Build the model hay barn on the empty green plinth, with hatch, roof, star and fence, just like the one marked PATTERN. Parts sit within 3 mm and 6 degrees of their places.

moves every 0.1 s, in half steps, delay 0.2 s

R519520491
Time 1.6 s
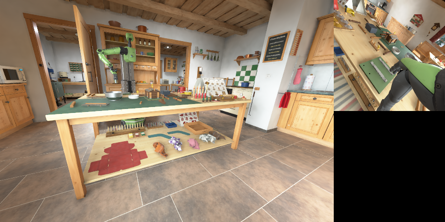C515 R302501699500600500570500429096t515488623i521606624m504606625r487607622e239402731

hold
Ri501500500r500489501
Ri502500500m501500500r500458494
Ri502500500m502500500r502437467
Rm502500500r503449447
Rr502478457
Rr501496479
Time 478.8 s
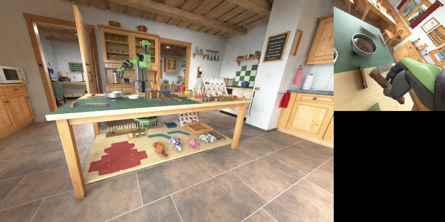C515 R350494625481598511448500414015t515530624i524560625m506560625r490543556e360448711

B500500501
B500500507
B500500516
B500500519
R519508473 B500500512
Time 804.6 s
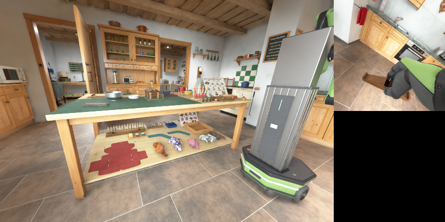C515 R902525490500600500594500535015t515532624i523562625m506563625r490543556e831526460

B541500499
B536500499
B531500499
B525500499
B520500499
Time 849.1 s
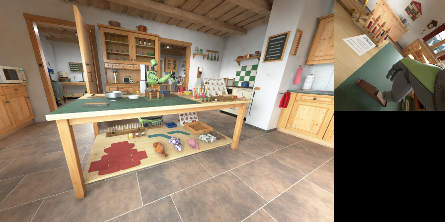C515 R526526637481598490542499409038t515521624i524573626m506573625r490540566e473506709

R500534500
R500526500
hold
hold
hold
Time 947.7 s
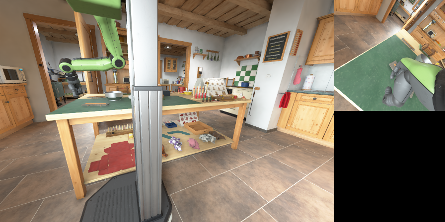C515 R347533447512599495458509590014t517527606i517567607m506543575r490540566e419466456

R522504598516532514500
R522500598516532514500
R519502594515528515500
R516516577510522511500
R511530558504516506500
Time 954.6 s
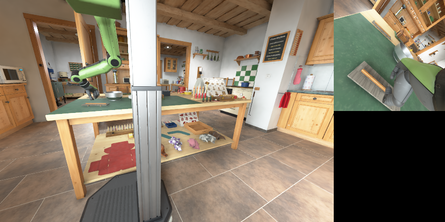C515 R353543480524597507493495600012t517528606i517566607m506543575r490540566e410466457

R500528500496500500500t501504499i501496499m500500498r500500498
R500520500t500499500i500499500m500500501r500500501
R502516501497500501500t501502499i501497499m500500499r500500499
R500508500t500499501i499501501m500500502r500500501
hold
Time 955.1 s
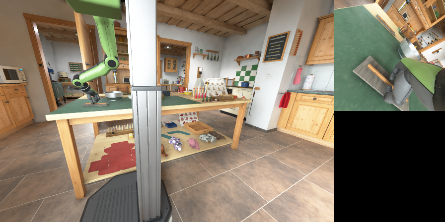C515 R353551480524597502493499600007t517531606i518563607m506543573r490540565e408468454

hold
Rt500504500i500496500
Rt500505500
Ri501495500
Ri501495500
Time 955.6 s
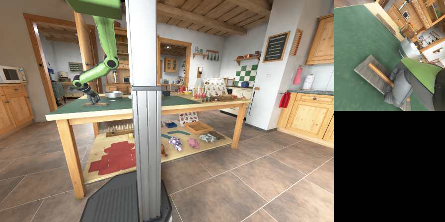C515 R353552480524597502494500600005t517532606i518562608m506543574r490540566e408468453

Rt500501500
Rt500501500i500496500
Rt500498500i499500500
Rt500501498i500498498m500500499r500500499
Rt501504497i501495497m500500497r500500497
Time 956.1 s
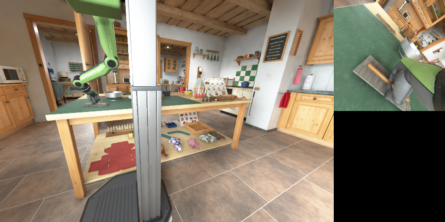C515 R353552480524597502494500600000t517535607i519556608m506543574r490540566e408468453

Rt501507496i501493496
Rt501504498i501495498m500500497r500500497
Rt500503499i500497499m500500497r500500497
Rt500502500m500500497
Rm500500497r500500497
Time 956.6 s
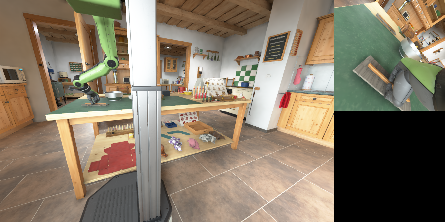C515 R353552480524597502494500600000t518536605i519555607m506543571r490540562e408468453

Rm500500497r500501498
R500496500t500503499m500500497
R500490500502500501500
R500480500503500499500m500501499r500501499
R500472500504500500500
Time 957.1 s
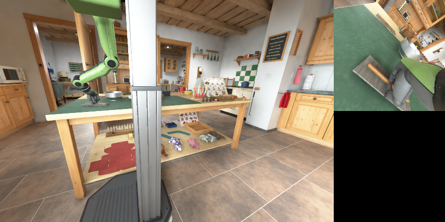C515 R353551480524597502493499600000t517535606i519555607m507543566r490541559e408468453

R498462490504498500500
R495452478503494497500
R487454457498486495500
R479472429488478492500t501504498i501496498m500500499
R472486411482472492500t501503499i501497499r500501499
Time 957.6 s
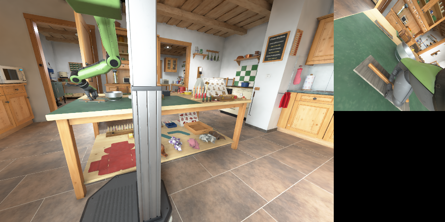C515 R352542477524597506490496599000t517536606i519555607m507544565r490542558e411466456

R470490405481470494500
R471488408480468495500t500503499
R471486408480468495500r500499501
R473482409482468496500
R475478410482468496500
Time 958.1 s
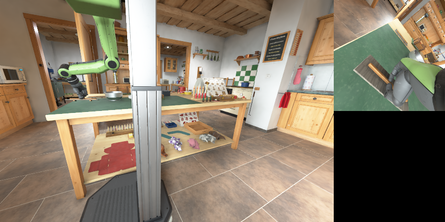C515 R345537454530596498465513593000t518536606i519555608m507544565r490543557e410470451

R476474412483466499500
R477472415485466500500
R477468415484466502500
R479466416486466502500
R479462420488466503500
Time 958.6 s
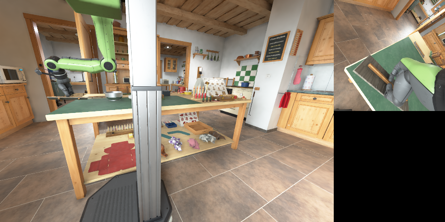C515 R338530430533594493437527573000t517536606i519555608m507544565r490542558e409475440

R480458423488466503500
R483456425489466504500
R485452425489464506500
R486450428490464508500
R487448431491466509500
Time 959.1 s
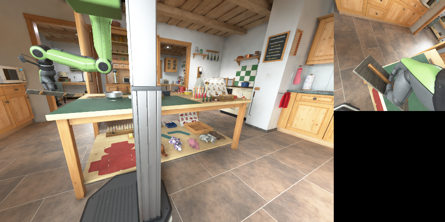C515 R333519410532595494417531546000t517536606i519555608m507544565r490542558e406478430

R488446433491466509500
R489446436493466510500
R490442439494466513500
R493440442494466513500
R494438445495466515500
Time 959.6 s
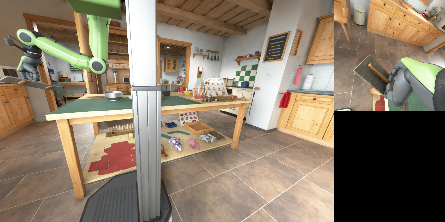C515 R330505394524597496404525516000t517536606i519555608m507544565r490542558e404480419

R497438448497466516500
R498438451497468516500
R499436453499468517500
R500440461499470517500t501503499i500496498m500500501
R502446466499476517500
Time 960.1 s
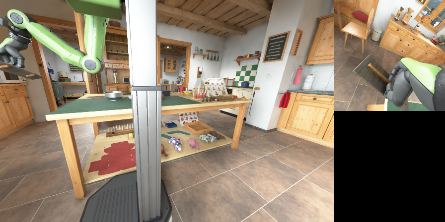C515 R328490382512599499401512488000t517536606i519555608m507544565r490542558e402480410

R503458475499482513500
R501472483500486509500
R500484489
R500492496499498502500
hold
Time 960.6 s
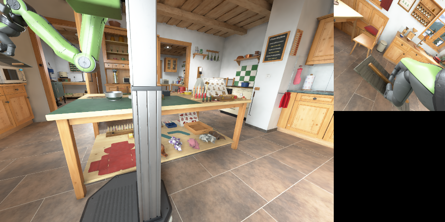C515 R328479375500600500405500470000t518535606i519555608m507544565r490542558e401480402

hold
hold
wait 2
B498500500
B494500500
B490500499
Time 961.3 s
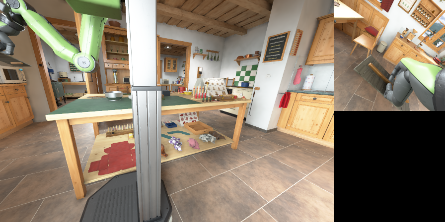C515 R328478375500600500405500470000t518535606i519555608m507544565r490542558e401480402

B486500499
B482500499
B477500500
B473500500
B469500500
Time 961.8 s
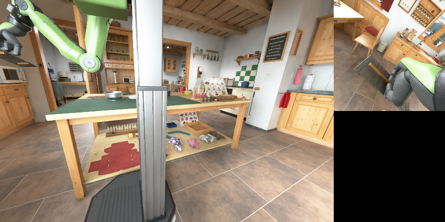C515 R336479378500600500404500470000t518535606i519555608m507544565r490542558e408480404

B465500499
B462500499
B458500499
B454500499
B450500499
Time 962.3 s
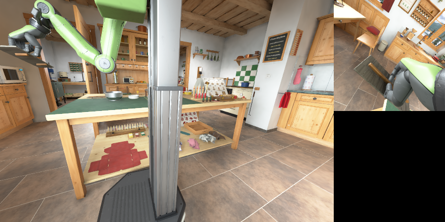C515 R354478384500600500404500471000t518535606i519555608m507544565r490542558e426480410

B448500499
B445500499
B442500499
B439500499
B436500499
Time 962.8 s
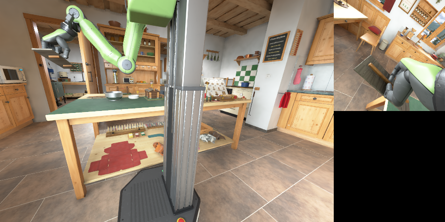C515 R377478391500600500404500471000t518535606i519555608m507544565r490542558e447480416

B433500499
B431500499
B429500499
B428500498
B426500498
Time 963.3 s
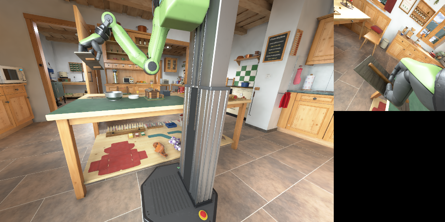C515 R410478402500600500404500471000t518535606i519555608m507544565r490542558e479480427

B424500498
B423500499
B422500499
B422500499
B422500498
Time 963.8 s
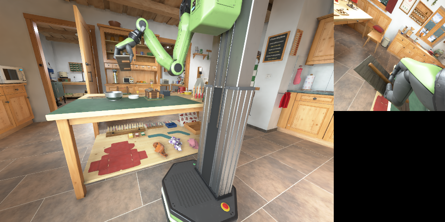C515 R448478414500600500404500472000t518535606i519555608m507544565r490542558e517480438

B421500498
B421500498
B421500499
B422500499
B423500499
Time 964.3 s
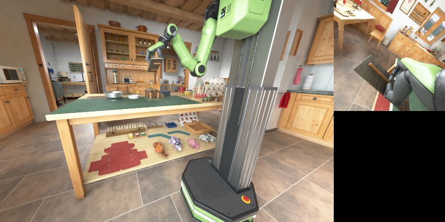C515 R488478426500600500404500472000t518535606i519555608m507544565r490542558e557480450

B423500498
B424500498
B425500498
B428500499
B429500499
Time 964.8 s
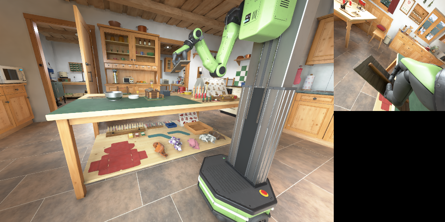C515 R530478439500600500404500473000t518535606i519555608m507544565r490542558e603480464

B431500499
B433500499
B436500499
B439500499
B441500499
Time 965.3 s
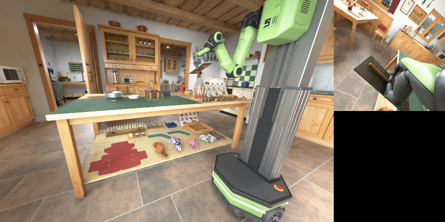C515 R565478450500600500404500473000t518535606i519555608m507544565r490542558e638480474

B443500499
B447500499
B451500499
B454500499
B457500499
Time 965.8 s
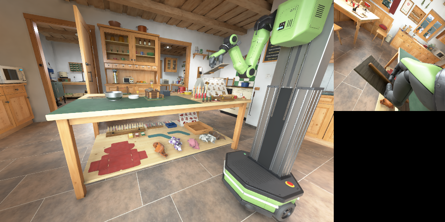C515 R590478457500600500404500473000t518535606i519555608m507544565r490542558e661480481

B461500499
B465500499
B468500499
B472500500
B477500500
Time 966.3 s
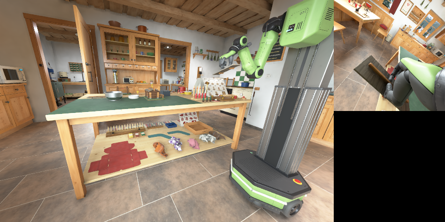C515 R610478463500600500404500474000t518535606i519555608m507544565r490542558e682480487

B481500500
Rt500503499i501496497 B485500500
B489500500
B493500500
hold
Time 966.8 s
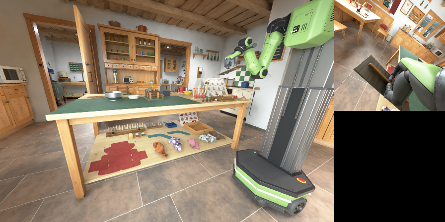C515 R621478466500600500404500474000t518535606i519555607m507544565r490542558e693480490

hold
hold
hold
hold
hold
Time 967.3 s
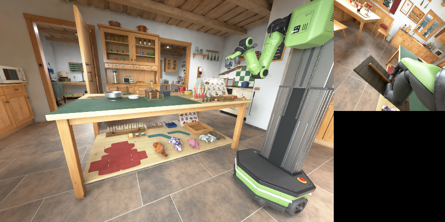C515 R621478467500600500404500474000t518535606i519555607m507544565r490542558e695480491

B499500501
B495500503
B489500507
B483500512
B478500516
